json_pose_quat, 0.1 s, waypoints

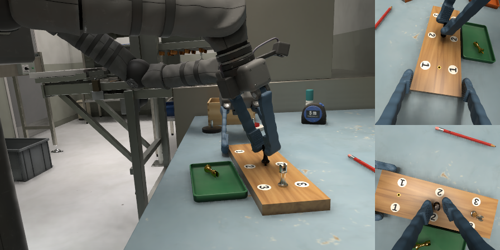R 709 101 840, 26 16 -95, 73 -68 9, 21. L 657 224 802, 28 -65 -71, -92 -40 0, 100. Camera 778 -446 1009, -37 90 -22, 93 37 -7
{"right": {"position": [0.709, 0.101, 0.840], "rotation": [0.019, -0.902, -0.402, -0.154], "gripper": 0.021}, "left": {"position": [0.657, 0.224, 0.802], "rotation": [0.210, 0.774, -0.504, 0.321], "gripper": 0.100}}

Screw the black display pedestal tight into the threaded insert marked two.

{"right": {"position": [0.709, 0.101, 0.841], "rotation": [-0.026, -0.783, -0.605, -0.140], "gripper": 0.018}, "left": {"rotation": [0.213, 0.771, -0.508, 0.319], "gripper": 0.091}}
